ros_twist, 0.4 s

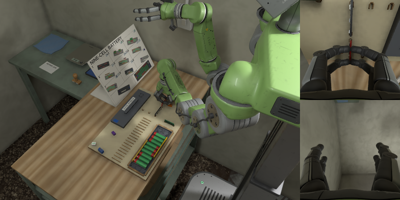R 613 -183 549, 98 0 -18, 0 100 0, 126, tips 18 -74 147, 18 74 147, -18 74 147, -18 -74 147. L 483 -153 37, 0 0 -100, 100 0 0, 0, tips 18 8 131, 18 -7 131, -18 -7 131, -18 8 131. Base. Camera 51 703 1120, 35 -57 -75, -85 -52 0

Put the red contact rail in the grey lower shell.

right_twist: {linear: {x: 0.000, y: 0.000, z: 0.000}, angular: {x: 0.00, y: 0.00, z: 0.00}}
right_gripper: {position: 0.126}
right_thumb: {thumb_x: 0.000, thumb_y: 0.000, thumb_z: 0.000}
right_index: {index_x: 0.000, index_y: 0.000, index_z: 0.000}
right_middle: {middle_x: 0.000, middle_y: 0.000, middle_z: 0.000}
right_ring: {ring_x: 0.000, ring_y: 0.000, ring_z: 0.000}
left_twist: {linear: {x: -0.022, y: 0.096, z: 0.061}, angular: {x: 0.00, y: 0.00, z: 0.00}}
left_gripper: {position: 0.000}
left_thumb: {thumb_x: 0.000, thumb_y: 0.000, thumb_z: 0.000}
left_index: {index_x: 0.000, index_y: 0.000, index_z: 0.000}
left_middle: {middle_x: 0.000, middle_y: 0.000, middle_z: 0.000}
left_ring: {ring_x: 0.000, ring_y: 0.000, ring_z: 0.000}
cmd_vel: {linear: {x: 0.000, y: 0.000}, angular: {z: 0.000}}
